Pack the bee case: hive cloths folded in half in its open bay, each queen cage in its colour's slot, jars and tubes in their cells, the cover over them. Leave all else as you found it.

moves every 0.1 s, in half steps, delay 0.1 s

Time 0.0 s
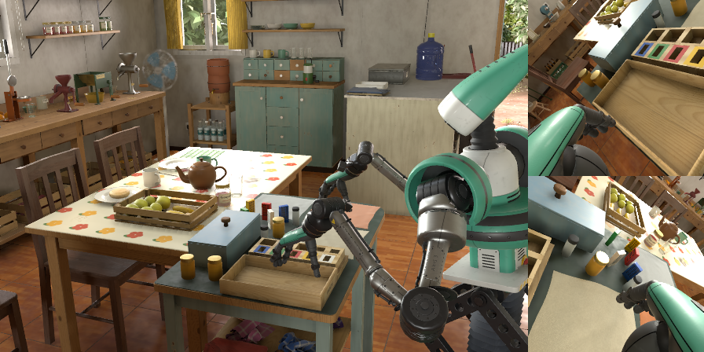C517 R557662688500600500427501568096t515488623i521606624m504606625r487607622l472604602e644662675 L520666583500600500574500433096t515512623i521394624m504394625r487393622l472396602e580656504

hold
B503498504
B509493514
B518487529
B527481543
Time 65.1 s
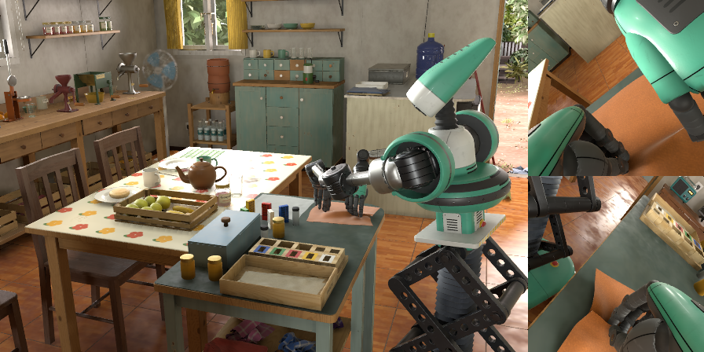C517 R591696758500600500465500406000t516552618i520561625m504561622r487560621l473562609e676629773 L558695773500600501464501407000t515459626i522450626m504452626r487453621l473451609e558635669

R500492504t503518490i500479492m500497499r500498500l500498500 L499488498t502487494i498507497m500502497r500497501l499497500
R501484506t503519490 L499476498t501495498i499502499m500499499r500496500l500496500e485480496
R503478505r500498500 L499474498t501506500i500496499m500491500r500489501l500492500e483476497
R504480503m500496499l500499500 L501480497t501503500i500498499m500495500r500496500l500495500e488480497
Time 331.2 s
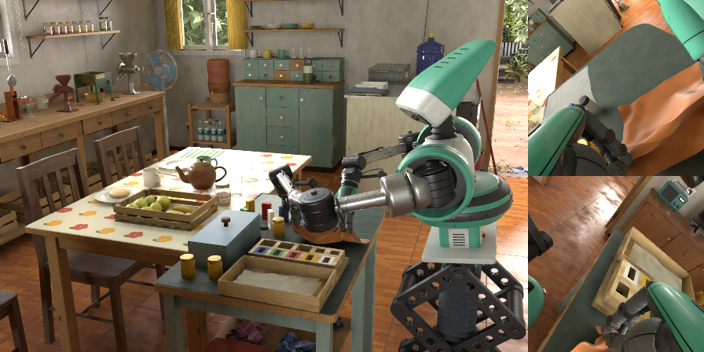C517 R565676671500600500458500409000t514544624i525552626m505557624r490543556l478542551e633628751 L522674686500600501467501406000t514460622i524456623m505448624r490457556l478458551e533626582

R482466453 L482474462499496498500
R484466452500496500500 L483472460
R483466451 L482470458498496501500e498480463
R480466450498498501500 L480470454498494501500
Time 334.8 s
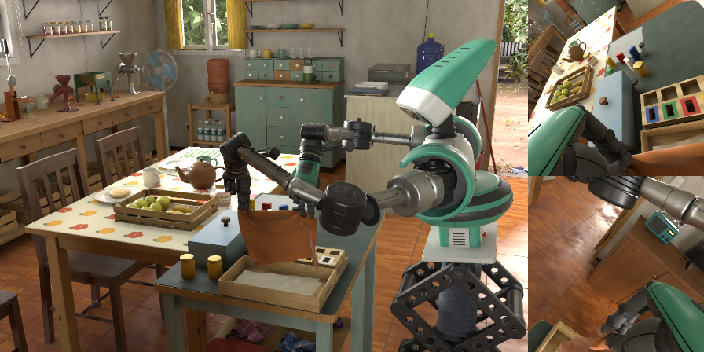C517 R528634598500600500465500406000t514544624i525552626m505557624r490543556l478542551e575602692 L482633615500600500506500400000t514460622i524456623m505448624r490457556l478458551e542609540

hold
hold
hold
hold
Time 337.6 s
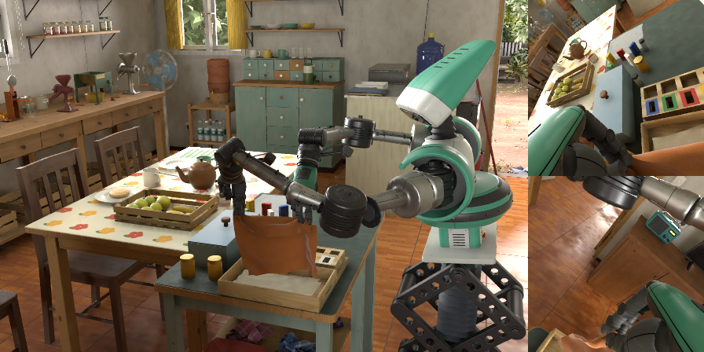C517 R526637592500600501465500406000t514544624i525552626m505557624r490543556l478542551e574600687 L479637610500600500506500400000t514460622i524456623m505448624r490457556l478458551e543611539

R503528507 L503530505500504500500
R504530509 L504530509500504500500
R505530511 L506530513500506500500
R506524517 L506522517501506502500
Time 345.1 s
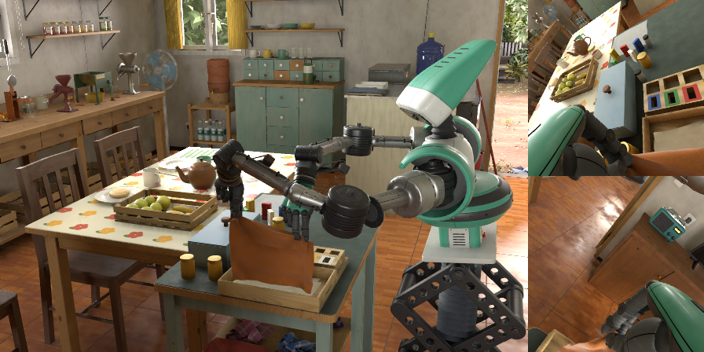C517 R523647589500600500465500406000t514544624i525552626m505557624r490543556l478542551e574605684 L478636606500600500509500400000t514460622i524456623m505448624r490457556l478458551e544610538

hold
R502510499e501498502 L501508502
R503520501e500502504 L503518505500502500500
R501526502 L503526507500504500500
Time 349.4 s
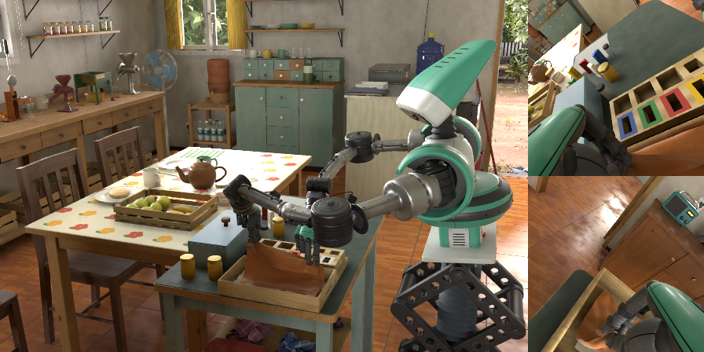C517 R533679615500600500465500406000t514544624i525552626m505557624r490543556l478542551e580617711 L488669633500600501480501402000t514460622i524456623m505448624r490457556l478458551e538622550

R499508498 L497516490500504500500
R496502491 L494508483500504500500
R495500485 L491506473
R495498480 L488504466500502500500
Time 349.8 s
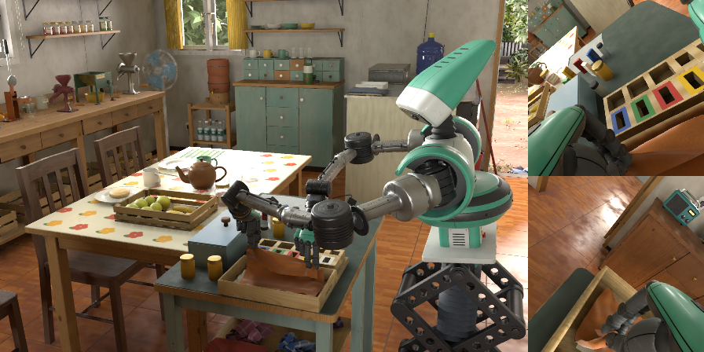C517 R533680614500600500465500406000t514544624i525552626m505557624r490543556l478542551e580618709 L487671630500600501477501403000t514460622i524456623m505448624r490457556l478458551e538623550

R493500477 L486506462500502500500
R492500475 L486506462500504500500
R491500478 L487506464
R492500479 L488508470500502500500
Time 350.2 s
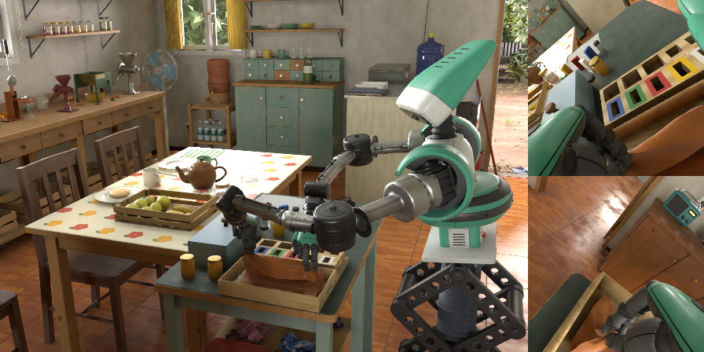C517 R531680609500600500465500406000t514544624i525552626m505557624r490543556l478542551e578619705 L484673622500600501475501403000t514460622i524456623m505448624r490457556l478458551e540623547

R491502482 L489512472498502501500
R494504483 L491516473498504501500
R495504485 L491518473
R495506485 L491520478500502500500
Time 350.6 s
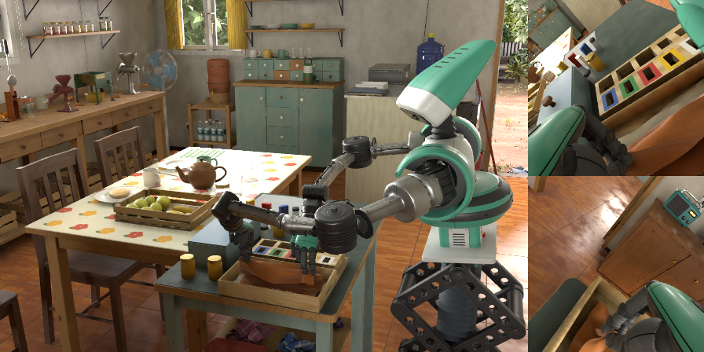C517 R530681605500600500465500406000t514544624i525552626m505557624r490543556l478542551e577619701 L482676616500600500473500404000t514460622i524456623m505448624r490457556l478458551e540624547

R495506485 L492520479500502500500
R495506485e499520485 L493520481500502500500
R496506487e501524488 L494518483500502500500
R498504492 L497512490
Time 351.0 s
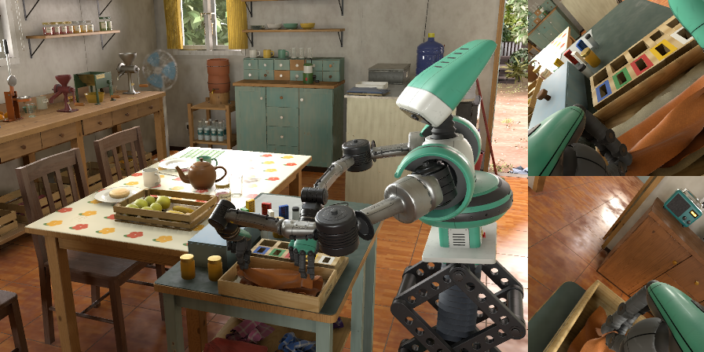C517 R528682602500600500465500406000t514544624i525552626m505557624r490543556l478542551e577623698 L480680612500600500472500404000t514460622i524456623m505448624r490457556l478458551e540626547

hold
L500498500
hold
hold
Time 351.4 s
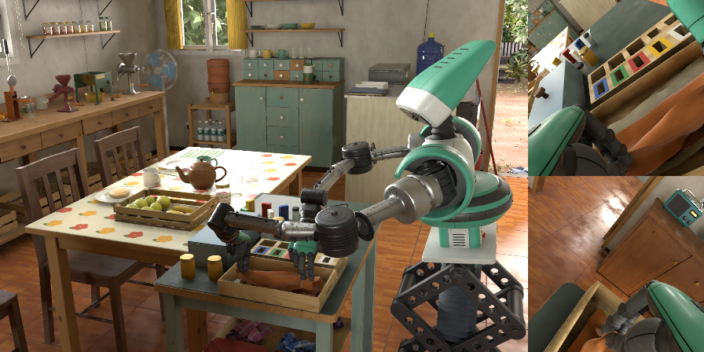C517 R528682602500600500465500406000t514544624i525552626m505557624r490543556l478542551e577623697 L480681612500600500472500404000t514460622i524456623m505448624r490457556l478458551e540626547

R501504502 L503504505500502500500
R503508505e506518504 L505510511500504500500e496498506
R503512507e508526507 L507516514500504500500
R502512508e508524507 L505514515500504500500
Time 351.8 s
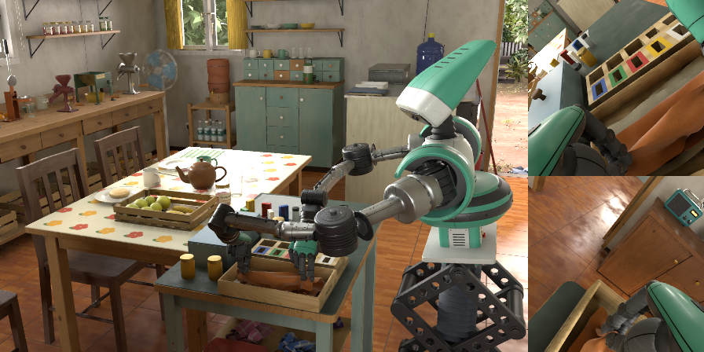C517 R529684603500600500465500406000t514544624i525552626m505557624r490543556l478542551e577626698 L481682613500600500470500405000t514460622i524456623m505448624r490457556l478458551e540626548

R503514510 L508516516500504500500
R503512510 L508514516500504500500
R504512509 L509516518500504500500
R506510508 L507514519500504500500
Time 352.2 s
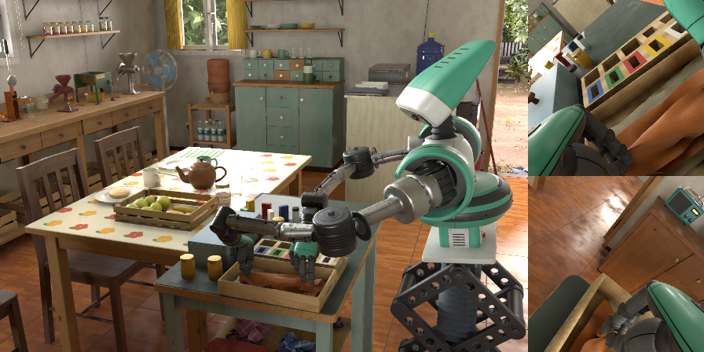C517 R529687605500600500465500406000t514544624i525552626m505557624r490543556l478542551e578628700 L482686617500600500467500406000t514460622i524456623m505448624r490457556l478458551e539627550

R504512509 L507514519500504500500
R502512508 L506514517
R502512508 L506516513500502500500
R503512505 L504514509
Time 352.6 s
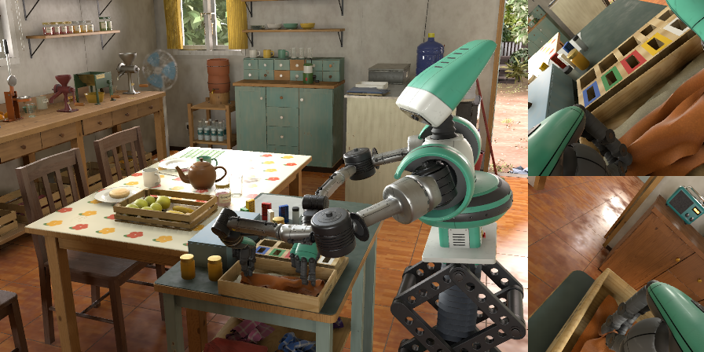C517 R530689606500600500465500406000t514544624i525552626m505557624r490543556l478542551e579630701 L484689620500600500465500406000t514460622i524456623m505448624r490457556l478458551e539629552

L503508505
hold
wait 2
R500488500 L500496500
R503476501 L500492500
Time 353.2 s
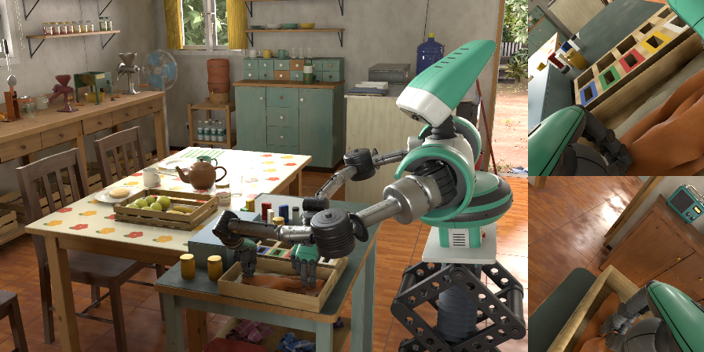C517 R530690607500600500465500406000t514544624i525552626m505557624r490543556l478542551e579630701 L484690621500600500465500406000t514460622i524456623m505448624r490457556l478458551e539629552

R503470501 L500488500
R502472499 L499490498
R501478497 L501492497
R502484495 L500496496
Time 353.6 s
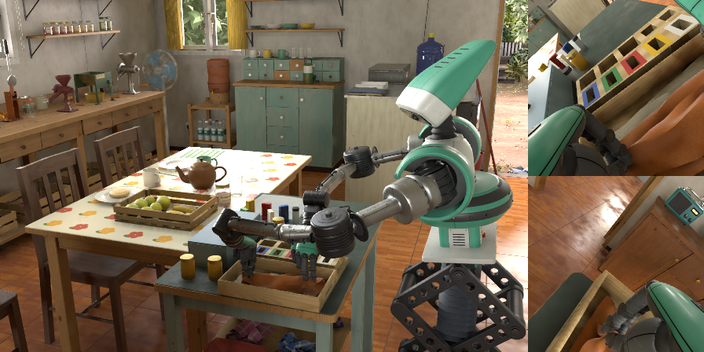C517 R530684607500600500465500406000t514544624i525552626m505557624r490543556l478542551e579628702 L484688621500600500465500406000t514460622i524456623m505448624r490457556l478458551e539629552

R498490486 L499496494
R493494477 L496498491
R489498468 L497498488
R488500466 L496498487
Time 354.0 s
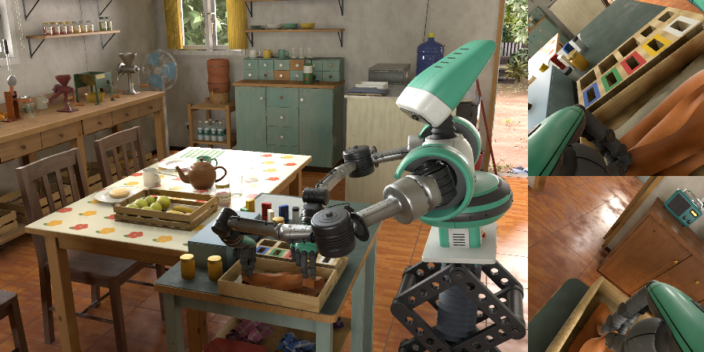C517 R529683603500600500465500406000t514544624i525552626m505557624r490543556l478542551e578627698 L483688619500600500465500406000t514460622i524456623m505448624r490457556l478458551e539629551

R491500473 L497500488
R495504485 L496502491
R497514495 L497506495
R500526500 L499508498
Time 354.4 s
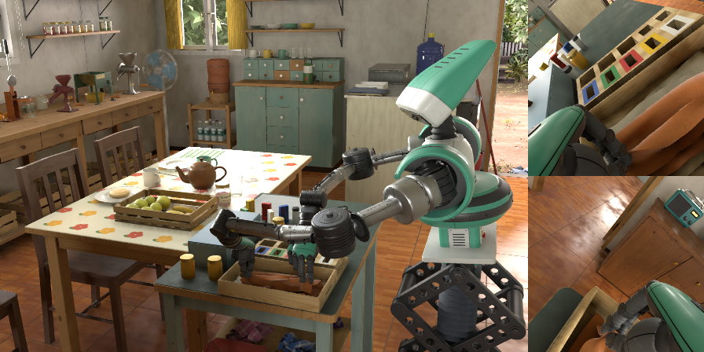C517 R527683599500600501465501406000t514544624i525552626m505557624r490543556l478542551e577628693 L482688617500600500465500406000t514460622i524456623m505448624r490457556l478458551e539629551

R503528505 L500510500
R504522509 L501508502
R505516515e509518514 L502506504
R506514517e511522514 L502506504
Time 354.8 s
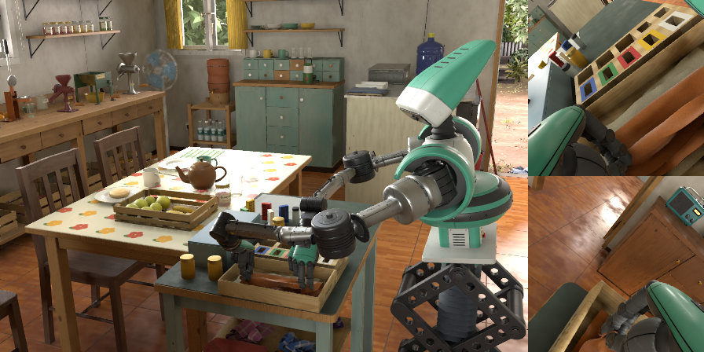C517 R528689600500600501465500406000t514544624i525552626m505557624r490543556l478542551e578631695 L482690617500600500465500406000t514460622i524456623m505448624r490457556l478458551e539629552

hold
hold
hold
hold
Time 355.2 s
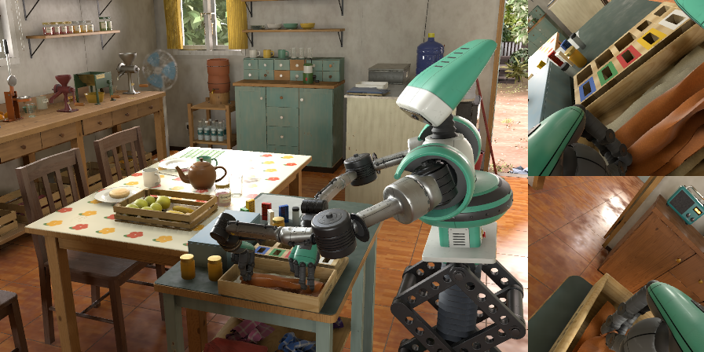C517 R529690602500600500465500406000t514544624i525552626m505557624r490543556l478542551e579633696 L482691617500600500465500406000t514460622i524456623m505448624r490457556l478458551e539629552

R501492502 L502490504
R501484502 L503480505
R501478502 L503474507
R501478502 L503476507
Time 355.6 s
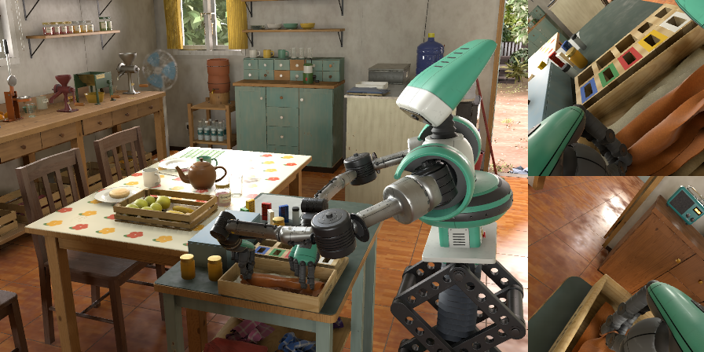C517 R529688602500600501465500406000t514544624i525552626m505557624r490543556l478542551e579632696 L483688618500600500465500406000t514460622i524456623m505448624r490457556l478458551e539629551

R502480504 L505480511
R504484509 L505482515
R508484516 L508484521
R510486524 L510486524e494490505
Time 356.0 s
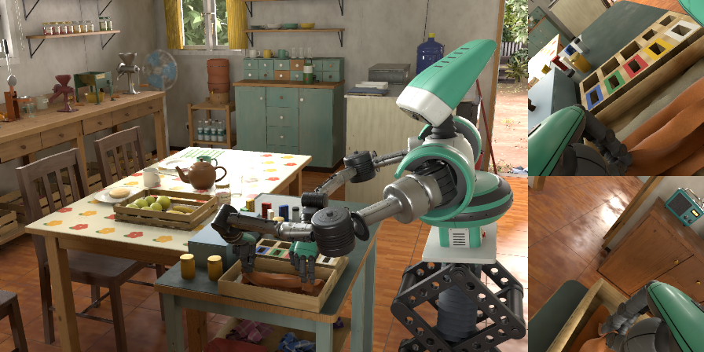C517 R529684603500600500465500406000t514544624i525552626m505557624r490543556l478542551e579631699 L484684621500600500465500406000t514460622i524456623m505448624r490457556l478458551e539628552

R512488530 L511488528
R511492532 L511490528
R510494531 L512496530
R510498531 L512500530
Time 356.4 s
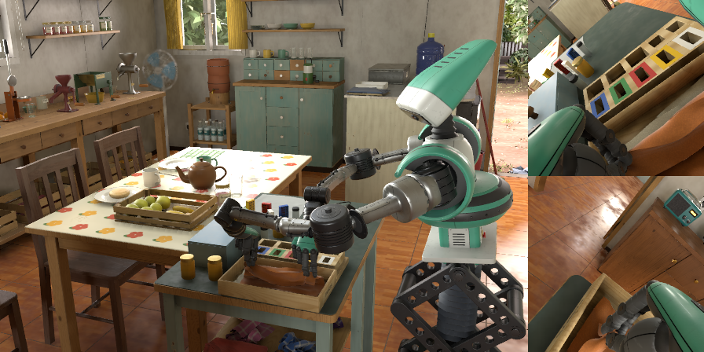C517 R531682609500600500465500406000t514544624i525552626m505557624r490543556l478542551e581630705 L486682626500600500465500406000t514460622i524456623m505448624r490457556l478458551e538627553

R512502530 L512502530
R511506528 L510504526
R509508522 L509506522
R506508517 L506508517
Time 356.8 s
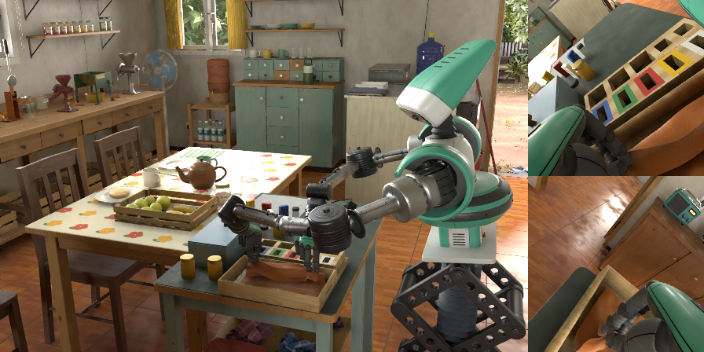C517 R534683615500600500465500406000t514544624i525552626m505557624r490543556l478542551e583631711 L488683632500600500465500406000t514460622i524456623m505448624r490457556l478458551e537627555

R504514509 L504514509
R503518505 L503518505
L501514502
R500504500
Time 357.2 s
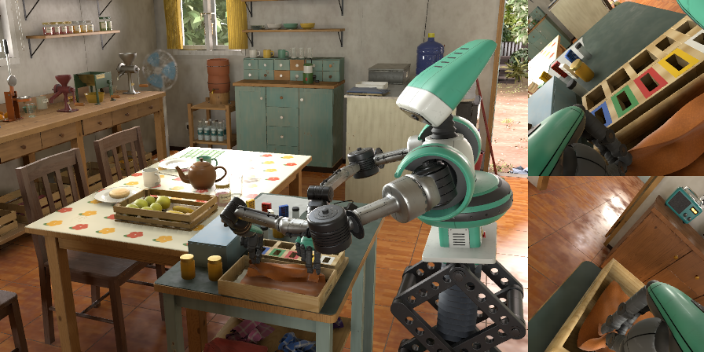C517 R534686617500600500465500406000t514544624i525552626m505557624r490543556l478542551e584632712 L489686634500600500465500406000t514460622i524456623m505448624r490457556l478458551e537629557

hold
R502500499
hold
L502498499
R500496500 L503490501500498500500
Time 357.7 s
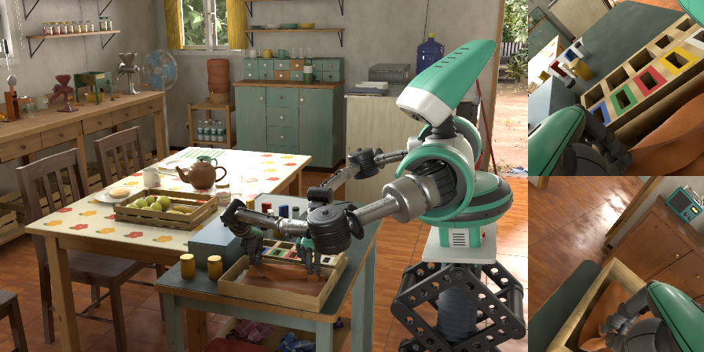C517 R534686617500600500465500406000t514544624i525552626m505557624r490543556l478542551e584632712 L489686634500600500465500406000t514460622i524456623m505448624r490457556l478458551e537629556

R500494500 L503480501500494500500
R500492500e497490504 L503472501500492500500
R500492500 L504470500500492500500
R500490500 L504470500500494500500
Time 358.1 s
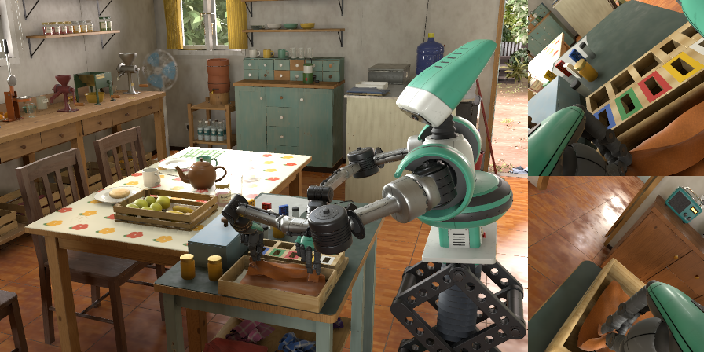C517 R534685617500600500465500406000t514544624i525552626m505557624r490543556l478542551e584631712 L489681634500600500469500405000t514460622i524456623m505448624r490457556l478458551e538627554

R500490500 L503468501500494500500e501482488
R500490500 L504464500500492500500
R500492500 L504460500500492500500
R500492500 L504464500500494500500
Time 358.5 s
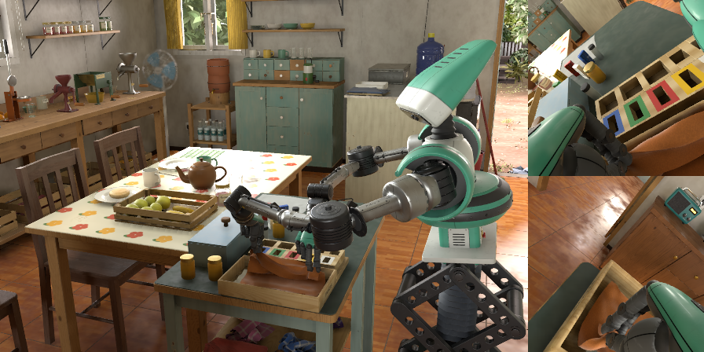C517 R534683617500600500465500406000t514544624i525552626m505557624r490543556l478542551e584630712 L490674634500600500474500403000t514460622i524456623m505448624r490457556l478458551e538624552

R500492500 L502470499500494500500
L504482503500494500500
R501500502 L503494505
R502506504 L503510510500498500500
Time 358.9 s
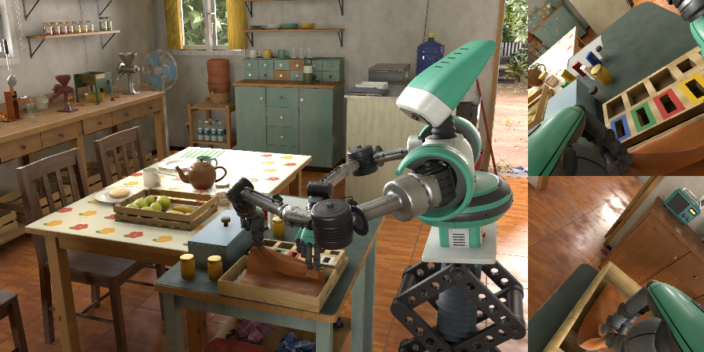C517 R534682617500600500465500406000t514544624i525552626m505557624r490543556l478542551e584630712 L491670635500600500478500402000t514460622i524456623m505448624r490457556l478458551e538623550

R502510504 L501520511
L502516508
hold
L500500500
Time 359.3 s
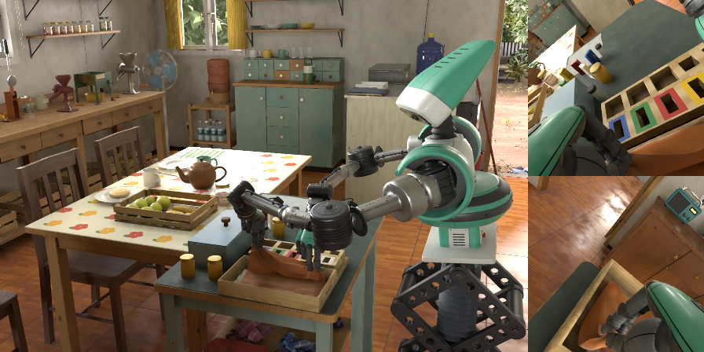C517 R534684617500600500465500406000t514544624i525552626m505557624r490543556l478542551e584631713 L491673636500600500478500402000t514460622i524456623m505448624r490457556l478458551e538624551

hold
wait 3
R497498495 L497502493500502500500
R497496488 L494506487
R497496484 L492508484500502500500
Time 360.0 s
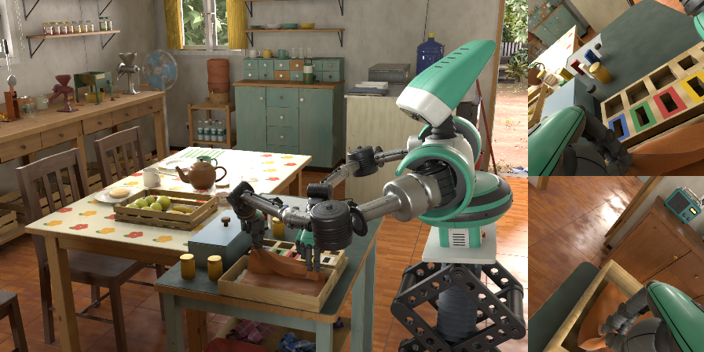C517 R534683616500600500465500406000t514544624i525552626m505557624r490543556l478542551e583630711 L490674635500600500477500403000t514460622i524456623m505448624r490457556l478458551e538624551

R496498482 L491508482500504500500
R494498483 L491506482
R494498483 L491508482500504500500
R496498482 L490510480500504500500
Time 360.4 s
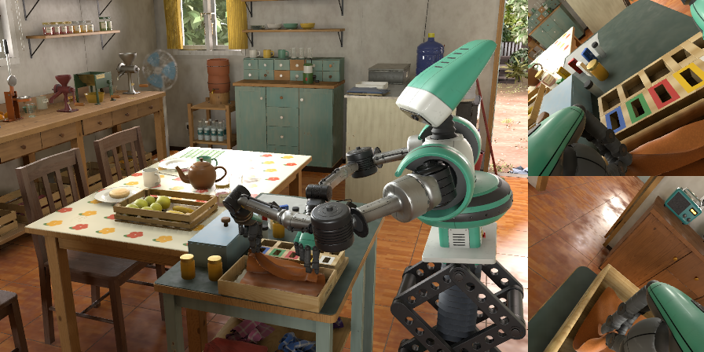C517 R533683613500600500465500406000t514544624i525552626m505557624r490543556l478542551e582630708 L488675632500600500475500403000t514460622i524456623m505448624r490457556l478458551e538625551

R496498482 L492512479500504500500
R496498482 L492512479500504500500
R494500483 L492512479500504500500
R493502481 L490512480500504500500
